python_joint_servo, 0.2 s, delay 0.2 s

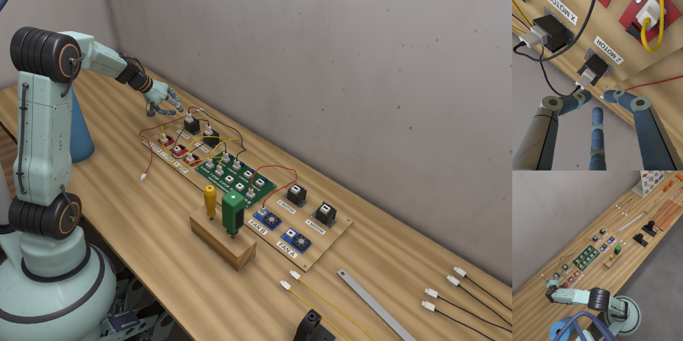R joints -34 9 108 -58 38 -23, 505 200 965, 60 -13 -79, -5 98 -20, 22, tips 0 -19 147, 16 9 147, -17 10 146. Torso joints 153. Base. Camera -101 -732 1679, 55 48 -69, 68 -73 4
arm.servo_j([-0.585, 0.160, 1.892, -1.014, 0.660, -0.395])
arm.gripper.move(0.022)
arm.move_thumb(0.000, -0.019, 0.147)
arm.move_index(0.016, 0.009, 0.147)
arm.move_middle(-0.017, 0.010, 0.146)
torso.move(0.153)
base.move(0.000, 0.000, 0.000)

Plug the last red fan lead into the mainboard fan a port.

arm.servo_j([-0.590, 0.236, 1.812, -1.097, 0.658, -0.629])
arm.gripper.move(0.023)
arm.move_index(0.016, 0.010, 0.146)
